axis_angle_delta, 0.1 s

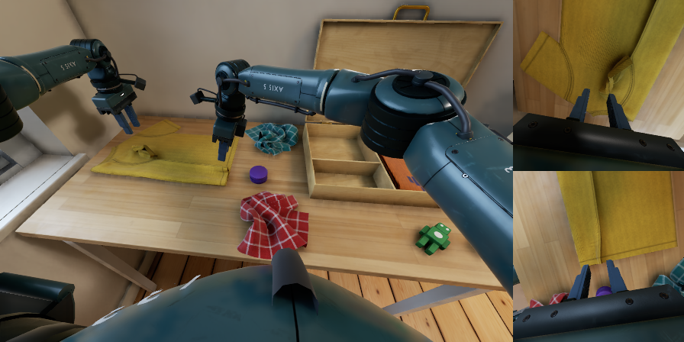R 505 161 824, -1 23 -97, 100 3 0, 30. L 583 487 829, 1 0 -100, -100 -3 -1, 32. Base. Head 8 46. Camera 109 11 1174, 69 10 -72, 14 -99 0

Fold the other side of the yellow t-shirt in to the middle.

right position: 0.1 -0.1 0.5; rotation: 0.99 0.14 0.00 0.5
left position: 0.2 0.1 0.4; rotation: 0.52 0.80 -0.29 0.1
head: 0.1 0.0
